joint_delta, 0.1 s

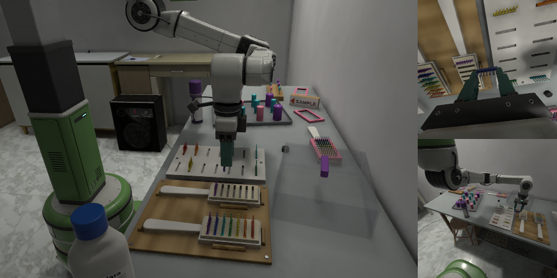R joints -2 69 87 97 -70 -95 -93, 630 -350 941, 0 0 -100, 0 100 0, 42. Torso joints 476. Base. Camera 690 -987 1314, -15 88 -45, 99 15 -3

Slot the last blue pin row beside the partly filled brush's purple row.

R570502485427505515504496 B500500500
